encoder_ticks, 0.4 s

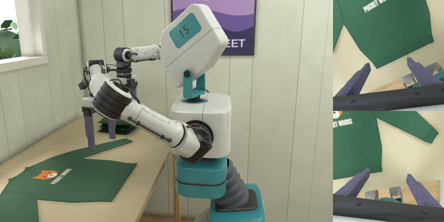R joints 148 27 -117 98 -41 90 -103, 380 -122 1014, 0 0 -100, -33 -94 1, 103. L joints 132 35 -101 100 126 -97 45, 391 142 988, -1 0 -100, -33 -94 0, 103. Torso joints 199. Base. Camera -40 1192 1379, 18 -95 -25, -98 -18 -2
3727,2360,716,3160,1583,3075,874,103,3551,2445,893,3191,3484,942,2560,103,199,0,0,2048

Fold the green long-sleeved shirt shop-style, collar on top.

3684,2278,657,3124,1582,2976,1049,86,3478,2467,892,3185,3408,960,2333,86,199,0,0,2048
